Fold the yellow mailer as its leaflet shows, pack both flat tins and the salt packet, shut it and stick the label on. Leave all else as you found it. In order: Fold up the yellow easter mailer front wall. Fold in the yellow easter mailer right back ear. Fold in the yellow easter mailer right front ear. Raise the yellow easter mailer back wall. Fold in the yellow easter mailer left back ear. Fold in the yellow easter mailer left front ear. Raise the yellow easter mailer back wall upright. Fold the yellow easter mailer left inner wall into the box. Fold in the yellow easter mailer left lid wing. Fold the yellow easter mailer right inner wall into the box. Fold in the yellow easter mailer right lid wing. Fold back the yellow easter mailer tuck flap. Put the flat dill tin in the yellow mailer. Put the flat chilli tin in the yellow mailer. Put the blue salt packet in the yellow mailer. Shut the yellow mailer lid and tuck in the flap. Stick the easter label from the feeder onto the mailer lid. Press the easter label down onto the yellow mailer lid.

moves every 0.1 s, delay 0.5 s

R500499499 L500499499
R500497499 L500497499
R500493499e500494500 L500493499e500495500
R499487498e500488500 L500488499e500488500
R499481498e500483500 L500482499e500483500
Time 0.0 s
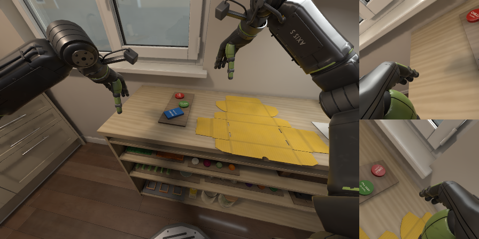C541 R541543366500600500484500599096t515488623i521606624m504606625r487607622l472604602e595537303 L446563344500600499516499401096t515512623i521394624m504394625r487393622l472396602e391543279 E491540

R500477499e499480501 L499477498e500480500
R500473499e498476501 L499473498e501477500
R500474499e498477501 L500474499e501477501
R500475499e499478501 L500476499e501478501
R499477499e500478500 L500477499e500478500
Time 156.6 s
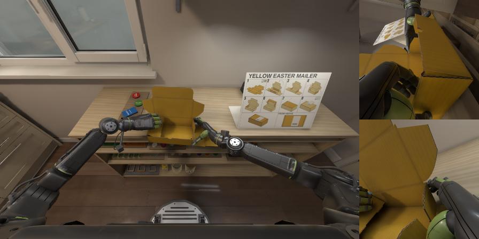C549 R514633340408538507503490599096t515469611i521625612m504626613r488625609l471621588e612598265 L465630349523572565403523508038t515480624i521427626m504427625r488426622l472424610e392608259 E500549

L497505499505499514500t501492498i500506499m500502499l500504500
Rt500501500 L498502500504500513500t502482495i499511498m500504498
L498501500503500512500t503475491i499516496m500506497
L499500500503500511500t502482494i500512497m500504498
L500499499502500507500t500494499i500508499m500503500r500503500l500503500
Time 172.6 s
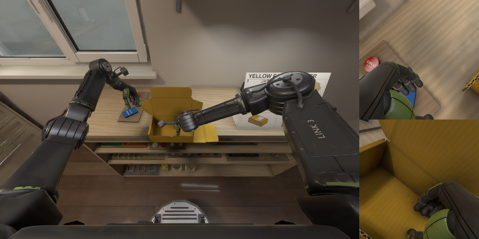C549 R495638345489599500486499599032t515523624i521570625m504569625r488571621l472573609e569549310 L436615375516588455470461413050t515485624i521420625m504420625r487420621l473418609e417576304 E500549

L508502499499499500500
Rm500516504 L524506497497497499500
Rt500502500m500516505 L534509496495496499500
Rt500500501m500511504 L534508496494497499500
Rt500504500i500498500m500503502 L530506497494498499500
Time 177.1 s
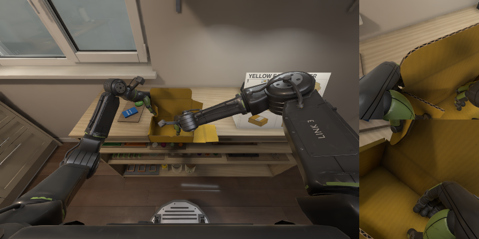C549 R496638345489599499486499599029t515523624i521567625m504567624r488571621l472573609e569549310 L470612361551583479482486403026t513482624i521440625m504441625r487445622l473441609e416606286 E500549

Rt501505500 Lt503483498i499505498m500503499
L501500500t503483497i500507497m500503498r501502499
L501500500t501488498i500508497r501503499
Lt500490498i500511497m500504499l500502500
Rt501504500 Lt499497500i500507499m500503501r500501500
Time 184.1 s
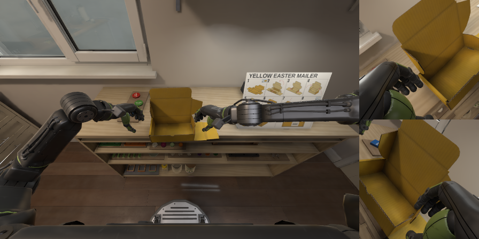C549 R524609332476597506451482586039t515520624i521574625m504574625r488574622l473576609e614538282 L454604329521598497472503404050t515486624i521421626m504421625r488420621l473418609e385595265 E500549

hold
R506499496504498502500 L523503496500495503500t500495500i500505500m500504501r500505500l500506500
R513499493508496505500 L544508494500489505500
R517500492510495507500 L554509499500488505500i500506500m500505500r500505500l500506500
R518500492510495507500 L551510507500489505500t500496500i500505500m499506500r500505500l500505500
R516500493510495507500 L541516519500492505500t500496500r500505500
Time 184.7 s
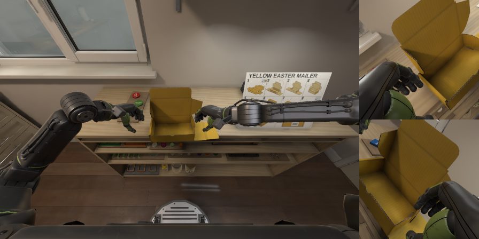C549 R524609332476597506451482586039t515520624i521574625m504574625r488574622l473576609e614538282 L454604329521598497472503404050t515486624i521421626m504421625r488420621l473418609e385595265 E500549

R514499493510495507500 L529522528500495503500t500496500
R513500492509495507500 L515529531i500503499
R513500492509496506500 L505534529500499500500t500493499i500505499m500502499
R510501492508497505500 L500531520t500499500i500501500m501500500
R507502493506498504500 L498524510i500498500
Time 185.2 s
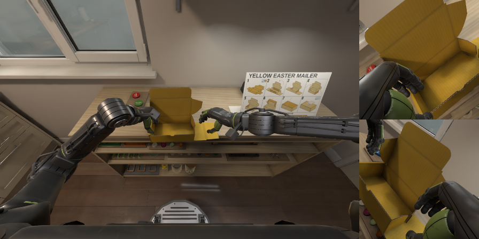C549 R529609330467593517448467579039t515520624i521574625m504574625r488574622l473576609e623547271 L474608329514599499488501401039t515481624i521427626m504426625r488426622l473425609e403601281 E500549

R505503494505499503500 L498520505
R505503494505499503500 L498518504
R503503494504499503500 L498514503
R502503495504499502500 L498508502
R503504495504500501500 L498505501
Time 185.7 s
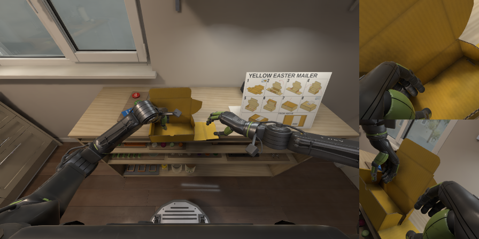C549 R536609327454584529447448567039t515520624i521574625m504574625r488574622l473576609e630558255 L482624344510599499493500400028t515474624i521432625m504430625r488429622l473427609e413605284 E500549

R502504495503500501500 L499505500
R499503495503499502500 L499505500
R500503495503499502500 L499504500
R503505493504500502500 L499504500
R504506491505500503500 L499505500
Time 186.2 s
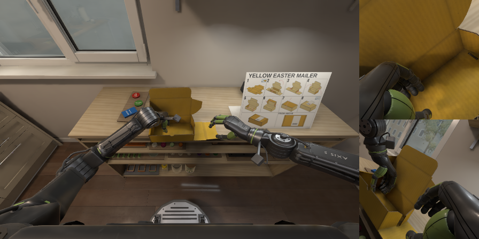C549 R539611324449578536449439561039t515520624i521574625m504574625r488574622l473576609e631568245 L482633346510599500492500400032t515476624i521429625m505429626r488429622l473427609e413608281 E500549

R505509490506501504500e486540465 L499506500
R505510489507501504500 L499506500
R507514486508501504500 L499506500
R507516484510501505500 L499507499m499500500
R508518483511502506500 L499508498499501500500
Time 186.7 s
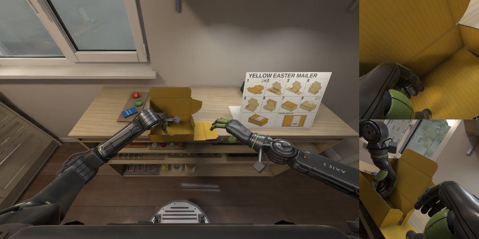C549 R540614322446574540451434557039t515520624i521574625m504574625r488574622l473576609e629580235 L482636347510599500492500400032t515476624i521429625m505429626r488429622l473427609e413609280 E500549

R508518483511502506500 L499508497499503500500
R507518484511501506500 L499508497499503500500
R506517485510501506500 L499508497499503500500
R503511491507501504500 L499508497499503500500
R501504497 L499508496499503500500m501500501
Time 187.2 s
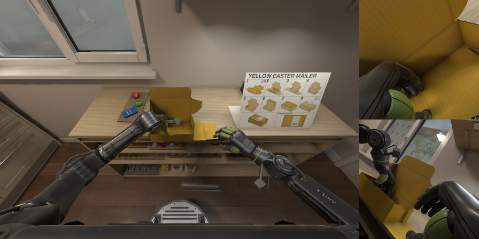C549 R544621316441562552458422546039t515520624i521574625m504574625r488574622l473576609e612605212 L482638348511599501492502400032t515477624i521429625m504430625r488429622l473427609e413610280 E500549

Lt499502501
Lt498503501
L500508497
Lt497504501
Lt497505501
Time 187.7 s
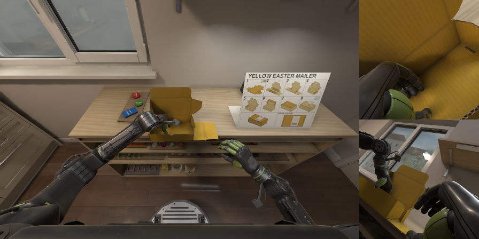C549 R548628309438547563467412533039t515520624i521574625m504574625r488574622l473576609e595615201 L482638347511599500487502401031t516475624i521429625m503429625r488429622l473427609e412609280 E500549

hold
R498499501 Lt497506500
R497499502
Lt497507500
hold
Lt498506501
Lt500499500
